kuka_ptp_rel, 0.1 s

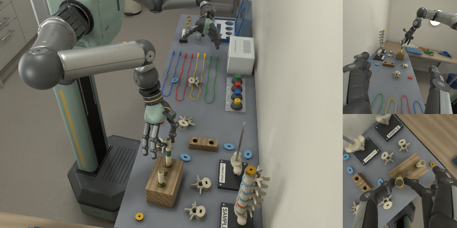R joints 124 68 -127 129 -79 -18 -91, 478 -393 1009, 35 -23 -91, -52 -85 1, 12, tips 0 -17 144, 23 78 145, 0 13 146, -23 80 145. L joints 12 50 -3 107 -66 40 136, 473 165 1084, 9 -99 -7, -99 -10 12, 126, tips 0 76 145, 23 -74 147, 0 -74 147, -23 -74 147. Torso joints 763. Camera 683 -1062 1781, -20 70 -68, 96 27 0

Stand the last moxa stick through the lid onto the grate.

R: PTP_REL {A1 -1.68, A2 -0.07, A3 -0.43, A4 -0.40, A5 1.38, A6 -1.57, A7 -0.34}
R: GRIP(0.5)
